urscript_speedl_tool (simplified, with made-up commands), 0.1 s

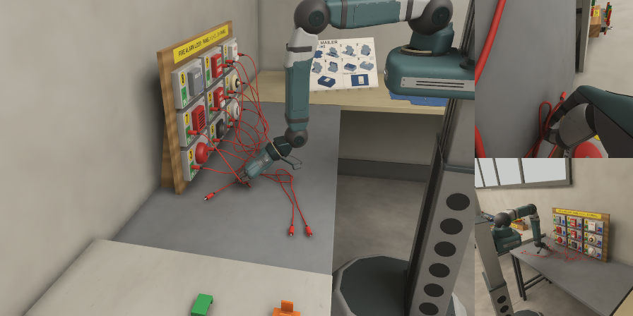R -12 623 1082, -56 67 48, -63 2 -78, 0, tips 14 36 124, 16 58 126, 6 44 64. Base. Camera 1442, -2 45 89, 100 4 0

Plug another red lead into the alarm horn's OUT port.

speedl(in_tool([0.004, 0.002, 0.001, 0.00, 0.00, 0.00]), a=5)
rq_move(255)
set_thumb([-0.001, 0.018, -0.011])
set_index([0.000, -0.014, -0.009])
set_middle([0.000, 0.000, 0.000])
set_base([0.000, 0.000, 0.00])
